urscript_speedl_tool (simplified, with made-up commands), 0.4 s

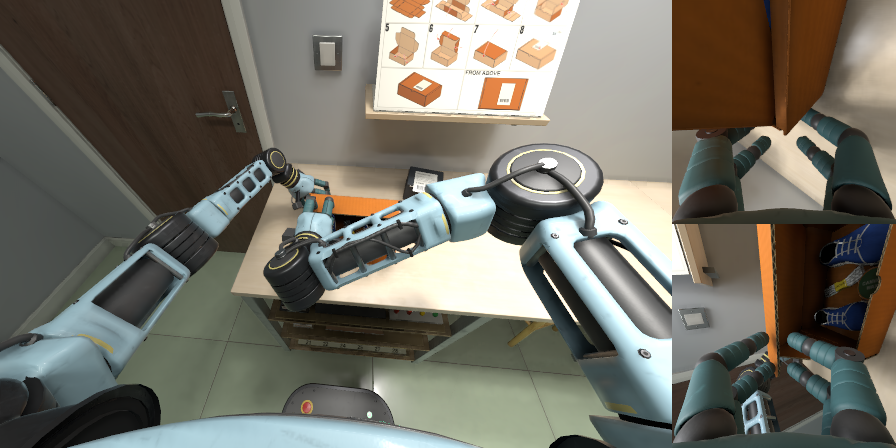R -31 375 344, 11 41 91, -5 91 -40, 18, tips 19 -23 129, 19 11 126, -19 11 126, -19 -18 128. L -46 523 544, 59 79 18, -81 58 9, 30, tips 19 23 131, 19 -24 131, -19 -23 131, -19 22 131. Base. Camera 575, 0 76 64, 100 0 0

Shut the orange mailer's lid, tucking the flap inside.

right: speedl(in_tool([0.001, -0.122, -0.013, -0.64, 0.01, 0.00]), a=5)
right: rq_move(131)
right: set_thumb([0.000, -0.019, 0.003])
right: set_index([0.000, 0.033, 0.006])
right: set_middle([0.000, 0.034, 0.006])
right: set_ring([0.000, -0.027, 0.003])
left: speedl(in_tool([0.000, 0.000, 0.000, 0.00, 0.00, 0.00]), a=5)
left: rq_move(187)
left: set_thumb([0.000, 0.000, 0.000])
left: set_index([0.000, 0.000, 0.000])
left: set_middle([0.000, 0.000, 0.000])
left: set_ring([0.000, 0.000, 0.000])
set_base([0.000, 0.000, 0.000])
